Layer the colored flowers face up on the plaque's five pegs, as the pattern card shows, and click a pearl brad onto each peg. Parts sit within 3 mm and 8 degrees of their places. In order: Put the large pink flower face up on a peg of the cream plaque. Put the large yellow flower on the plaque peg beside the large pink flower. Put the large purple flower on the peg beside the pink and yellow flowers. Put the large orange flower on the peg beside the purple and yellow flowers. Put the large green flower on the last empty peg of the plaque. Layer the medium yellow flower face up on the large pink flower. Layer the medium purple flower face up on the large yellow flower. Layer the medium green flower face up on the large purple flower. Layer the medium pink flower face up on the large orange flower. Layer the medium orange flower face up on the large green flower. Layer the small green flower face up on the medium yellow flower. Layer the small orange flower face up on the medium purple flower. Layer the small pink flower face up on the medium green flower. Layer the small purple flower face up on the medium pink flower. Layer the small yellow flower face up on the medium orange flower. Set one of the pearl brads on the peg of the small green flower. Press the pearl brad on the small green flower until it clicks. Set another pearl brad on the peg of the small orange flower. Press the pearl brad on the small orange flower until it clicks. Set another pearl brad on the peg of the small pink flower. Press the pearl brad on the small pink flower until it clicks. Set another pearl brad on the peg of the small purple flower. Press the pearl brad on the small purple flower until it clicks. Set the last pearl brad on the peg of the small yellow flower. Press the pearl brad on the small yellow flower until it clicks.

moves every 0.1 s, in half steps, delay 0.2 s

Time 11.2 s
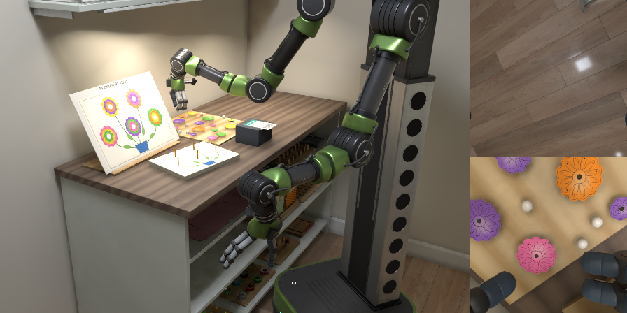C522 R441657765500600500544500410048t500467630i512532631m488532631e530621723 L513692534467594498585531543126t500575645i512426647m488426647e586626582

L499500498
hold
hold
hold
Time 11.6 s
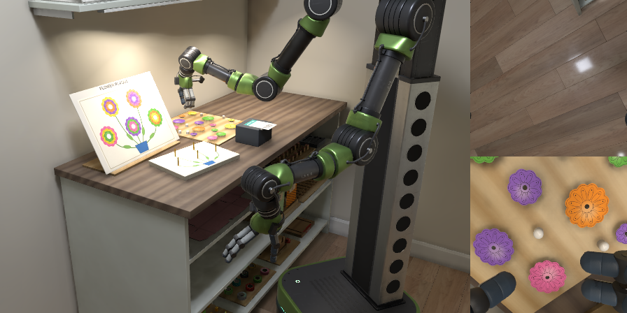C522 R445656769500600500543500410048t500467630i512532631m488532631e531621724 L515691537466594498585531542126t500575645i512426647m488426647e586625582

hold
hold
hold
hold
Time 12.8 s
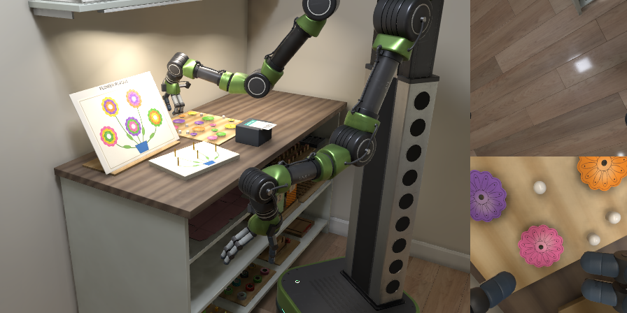C522 R431662762501600500559500419048t500467630i512532631m488532631e524617724 L514691537466594498585531542126t500575645i512426647m488426647e586626582

hold
hold
hold
R502498501
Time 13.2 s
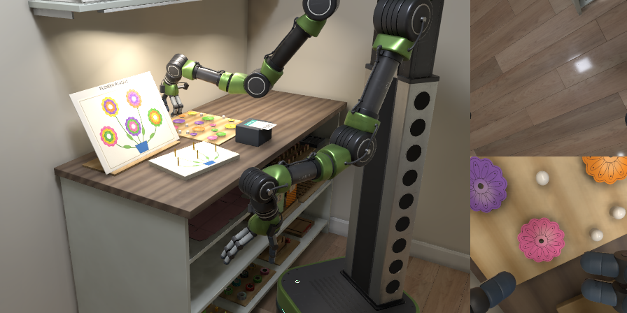C522 R431662762500600500560500420048t500467630i512532631m488532631e524617723 L514691537466594499585531542126t500575645i512426647m488426647e586626582

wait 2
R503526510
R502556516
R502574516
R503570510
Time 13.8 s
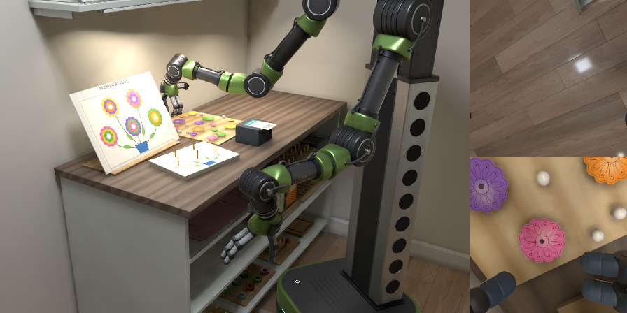C522 R431664762500600500560500420048t500467630i512532631m488532631e524617724 L514691536466594499585531542126t500575645i512426647m488426647e586626582

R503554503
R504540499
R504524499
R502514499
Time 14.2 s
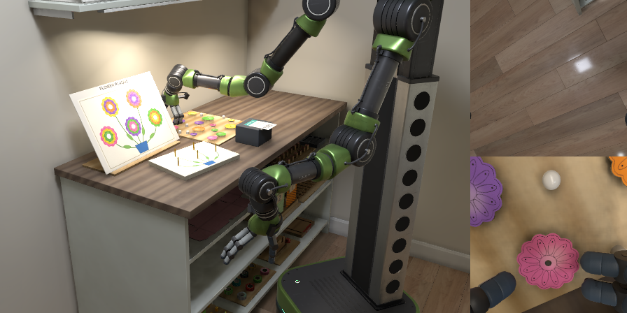C522 R431676764500600500560500420048t500467630i512532631m488532631e524617724 L514691537466594498585531542126t500575645i512426647m488426647e586626582

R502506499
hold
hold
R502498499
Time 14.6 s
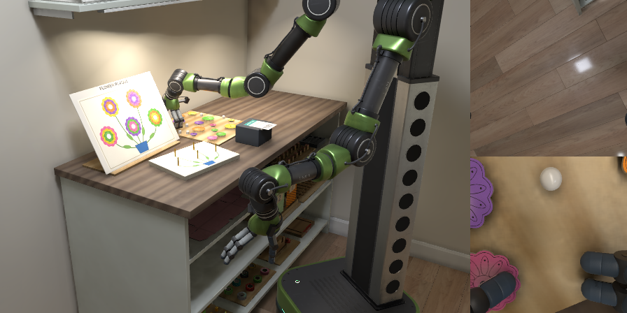C522 R431679764500600500560500420048t500467630i512532631m488532631e524617724 L514691537466594499585531542126t500575645i512426647m488426647e586626582

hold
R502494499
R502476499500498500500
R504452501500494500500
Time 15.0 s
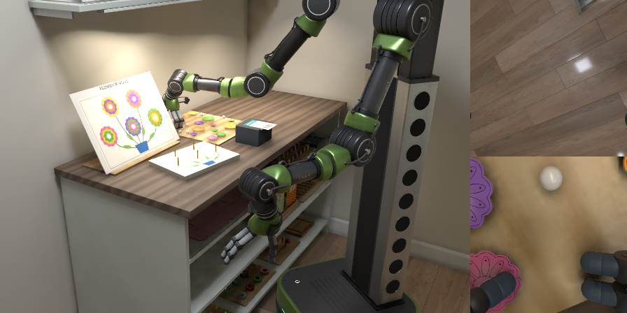C522 R431679764500600500560500420048t500467630i512532631m488532631e524617724 L514691537466594499585531542126t500575645i512426647m488426647e586626582

R509416504500484500500
R517390508500476500500
R528376513500472500500
R540378516500474500500
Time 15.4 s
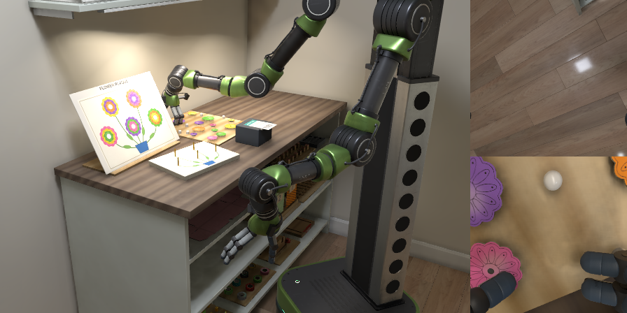C522 R432670764500600500564500423048t500467630i512532631m488532631e526618725 L514691537466594499585531542126t500575645i512426647m488426647e586626582

R540400516500480500500
R535426513499486498500
R522458506
hold
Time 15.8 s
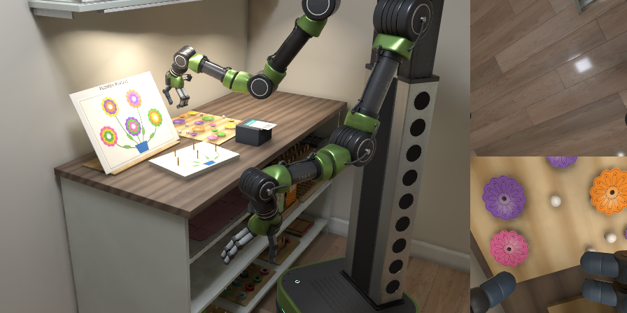C522 R437651767499600501574501433048t500467630i512532631m488532631e529619726 L514691537466594499585531542126t500575645i512426647m488426647e586626582

hold
hold
R499504502500502500500
R493514504501506502500
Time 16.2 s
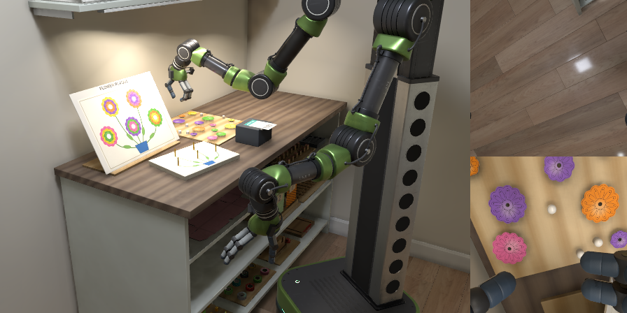C522 R439648768500600500575500434048t500467630i512532631m488532631e529619727 L514691537466594499585531542126t500575645i512426647m488426647e586626582

R485526506501512502500
R477536508500516500500
R472546512500518500500
R468552513500520500500
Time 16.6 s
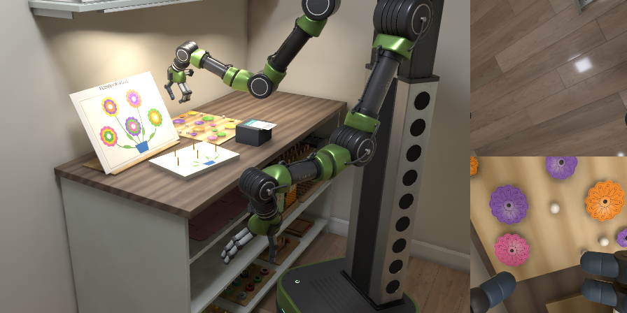C522 R437652769500600500572500430048t500467630i512532631m488532631e528618727 L514691537466594499585531542126t500575645i512426647m488426647e586626582

R466556513501522502500
R464556514501524502500
R464556514501524502500
R464556514500522500500
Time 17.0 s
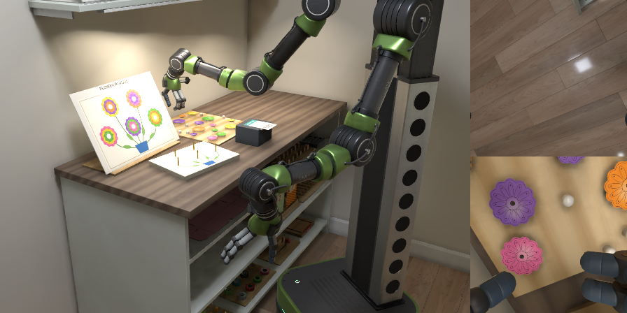C522 R431661771500600500563500422048t500467630i512532631m488532631e523615728 L514691537466594498585531542126t500575645i512426647m488426647e586626582

R468552511500520500500
R472544510501518502500
R479534508501514502500
R485524506501510502500
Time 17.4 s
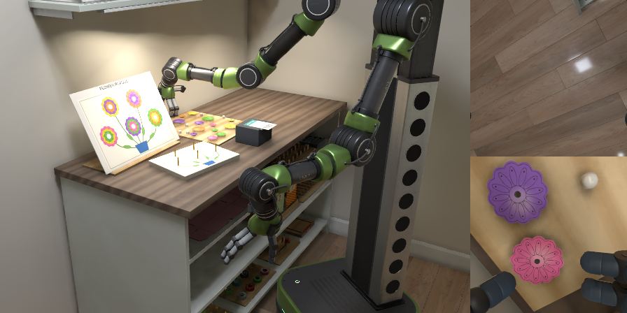C522 R425670773501600499553499415048t500467630i512532631m488532631e515608730 L514691537466594498585531542126t500575645i512426647m488426647e586626582

hold
hold
hold
hold
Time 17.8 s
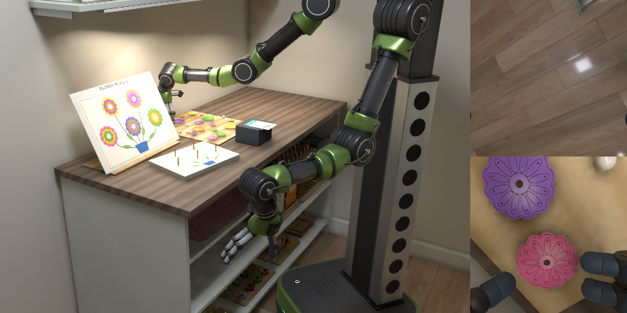C522 R423674774500600500549500413048t500467630i512532631m488532631e512605731 L514691537466594498585531542126t500575645i512426647m488426647e586626582

R502514499502502499500
R502530499
R502532499
R502522499
hold
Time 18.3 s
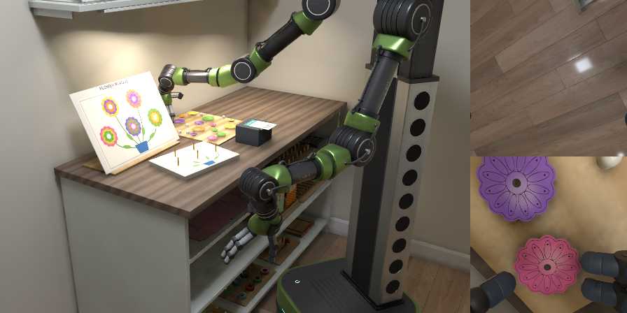C522 R422678774500600500548500412048t500467630i512532631m488532631e511604731 L514691537466594498585531542126t500575645i512426647m488426647e586626582

hold
hold
hold
hold
Rt500505500i500495500m500495500
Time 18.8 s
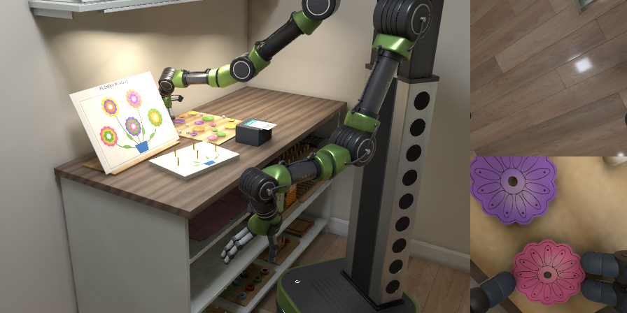C522 R422679774500600500548500412048t500467630i512532631m488532631e511603731 L514691537466594498585531542126t500575645i512426647m488426647e586626582

hold
Rt500505500i500499500m500495500
Rt500501500i500499500m500499500
Rt500503498i500498499m500498499
Rt500504498i500497499
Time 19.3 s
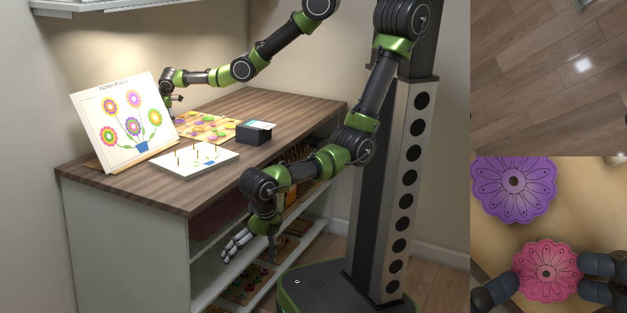C522 R422679774500600501548500412042t500470630i512529631m488528631e511603731 L514691537466594499585531542126t500575645i512426647m488426647e586626582

Rt500505498m500497499
hold
hold
R504478499
R509458495
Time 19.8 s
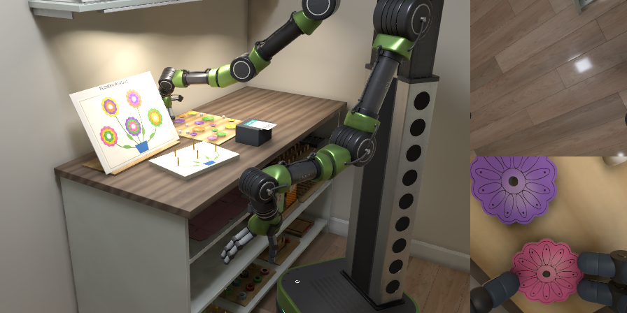C522 R422679774500600500548500412042t500470629i512529631m488528631e511603731 L514691537466594499585531542126t500575645i512426647m488426647e586626582

R528432482501498502500
R551422461
R578422431
R592430404500498500500
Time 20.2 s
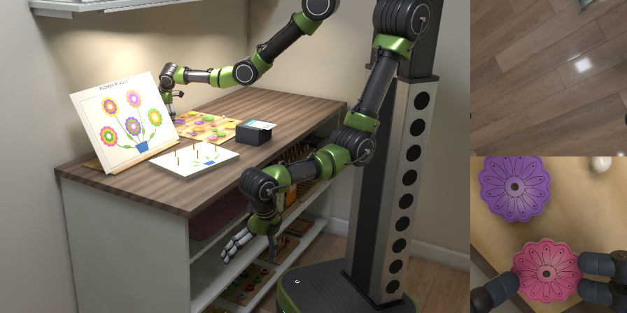C522 R426671772500600501549501413042t500470629i512529631m488528631e517610728 L514691537466594498585531542126t500575645i512426647m488426647e586626582

R595444380
R590452367
R576460356
R564464349500500500500
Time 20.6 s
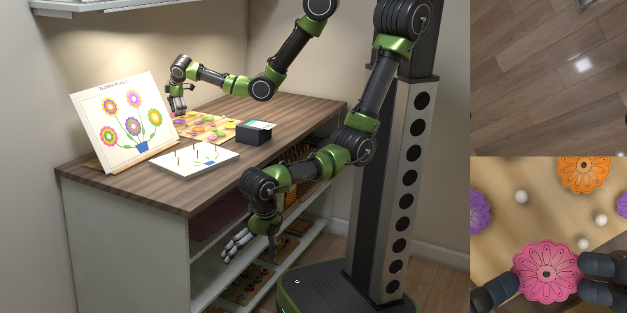C522 R440660755499600501549502413042t500470629i512529631m488528631e532622719 L514691537466594498585531542126t500575645i512426647m488426647e586626582

R552468344500502500500
R543472341
R532474340499504498500
R523476338
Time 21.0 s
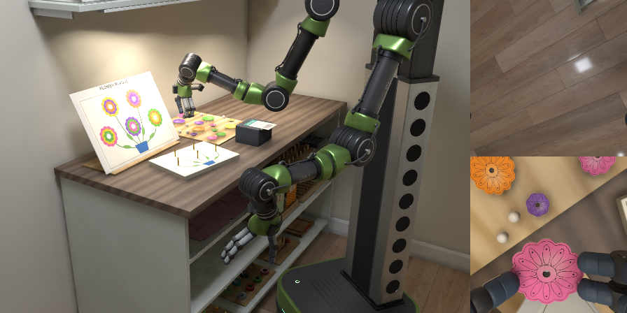C522 R450655730498600502549502413042t500470629i512529631m488528631e541627710 L514691536466594499585531542126t500575645i512426647m488426647e586626582

R512476335499504498500
R504478335500504500500
R496480335500504500500
R490482337500504500500
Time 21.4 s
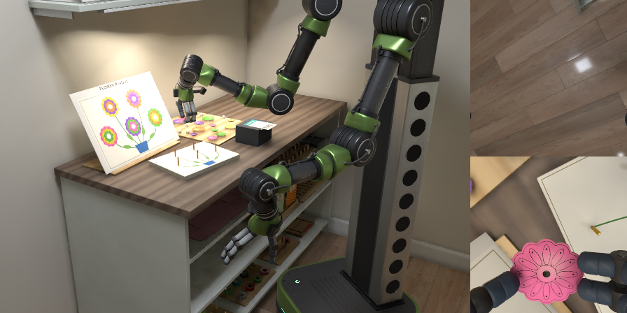C522 R452651702499600502547502412042t500470629i512529631m488528631e541627701 L514691536466594499585531542126t500575645i512426647m488426647e586626582

R482486337500506500500
R476490340
R474498354498506501500
R473504373498506501500
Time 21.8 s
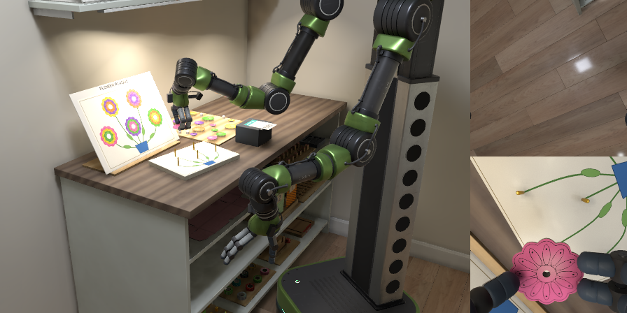C522 R450649675499600503544503410042t500470629i512529631m488528631e534622690 L514691536466594499585531542126t500575645i512426647m488426647e586626582

R478514406498506501500 L502498501
R483522438
R491518469500502500500
hold
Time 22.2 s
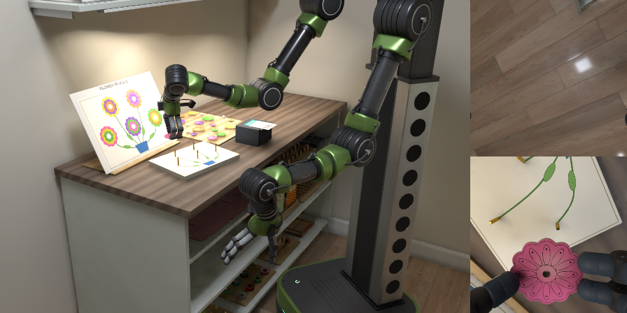C522 R446651657499600503541503409042t500470629i512529631m488528631e527615681 L514691536466594499585531542126t500575645i512426647m488426647e586626582

hold
hold
hold
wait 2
R501500504
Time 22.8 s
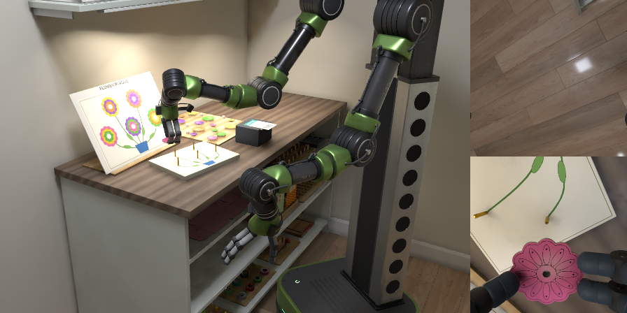C522 R445652655499600503541503409042t500470629i512529631m488528631e527615680 L514691536466594499585531542126t500575645i512426647m488426647e587626582

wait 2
R515514508
R527530515
R536548517499500498500
R533558516
R522556511
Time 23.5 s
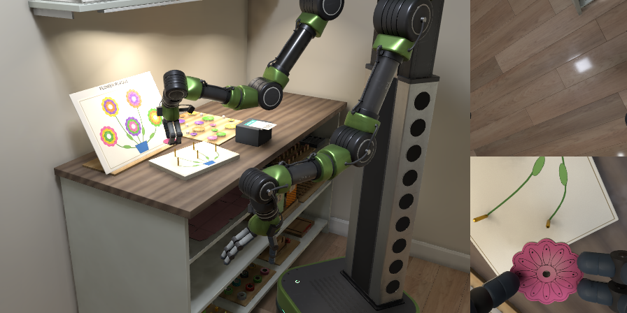C522 R447655657499600503541503409042t500470629i512529631m488528631e530617682 L514691536466594499585531542126t500575645i512426647m488426647e587626582

R512548507
R505536503
R502526501
R501520502
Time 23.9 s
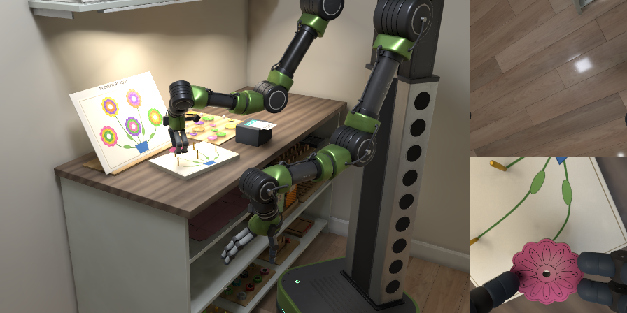C522 R451664658500600503541503409042t500470629i512529631m488528631e533620683 L514691536466594499585531542126t500575645i512426647m488426647e587626582

R501518502
R501526502
R502538501
R502542501
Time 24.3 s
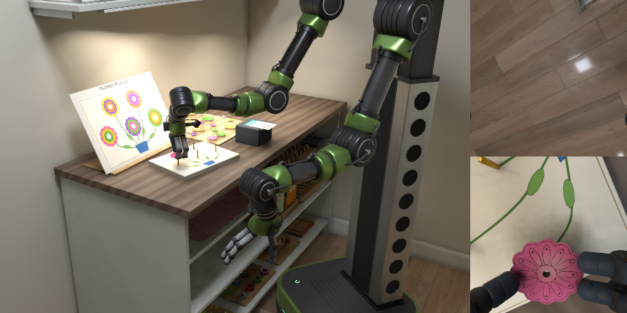C522 R451668658500600503541503409042t500470629i512529631m488529631e533620684 L514691536466594499585531542126t500575645i512426647m488426647e587626582

R501538502
R501524502
hold
hold
